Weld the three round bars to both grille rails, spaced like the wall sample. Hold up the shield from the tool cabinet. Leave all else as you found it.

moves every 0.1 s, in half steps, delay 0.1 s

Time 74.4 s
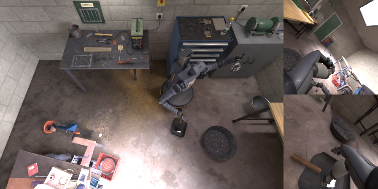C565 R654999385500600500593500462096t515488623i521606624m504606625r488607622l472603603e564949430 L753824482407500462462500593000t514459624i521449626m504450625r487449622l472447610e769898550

R500540500e500542500 L500540500e500540502
R500540500e500542500 L500540500e500540500
R500540500e500540500 L500540500e500540500
R500534500e498538500 L500534500e500534502
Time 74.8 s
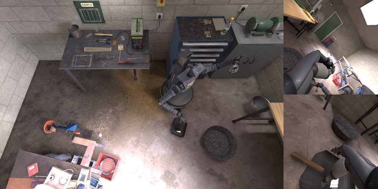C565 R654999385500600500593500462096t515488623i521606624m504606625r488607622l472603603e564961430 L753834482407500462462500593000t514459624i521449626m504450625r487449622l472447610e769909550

R500520500e496532499 L500520500e501518504
hold
hold
hold
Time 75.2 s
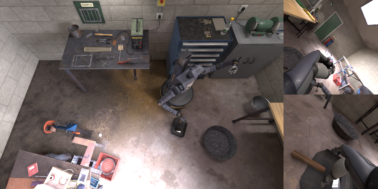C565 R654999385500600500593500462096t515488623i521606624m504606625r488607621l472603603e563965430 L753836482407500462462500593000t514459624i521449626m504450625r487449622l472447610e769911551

hold
hold
R500516500498500500500t500510502i500492502m500492500r500491500l500493504
R500530500t500514502i500488502m500488500r500488500l500490505
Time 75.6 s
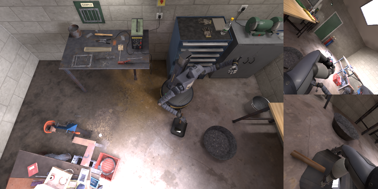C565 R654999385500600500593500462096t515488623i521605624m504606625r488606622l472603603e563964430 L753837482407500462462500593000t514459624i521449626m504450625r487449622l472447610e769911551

R502536500498500500500t500514501i500487500m500488500r500488500l500490505
R502536500496500503500i500491499m500488500r500488500l500489503
R500536500i500491499m500488500r500488500l500489501
R502536500498500500500i500488500m500488500r500488500l500487500
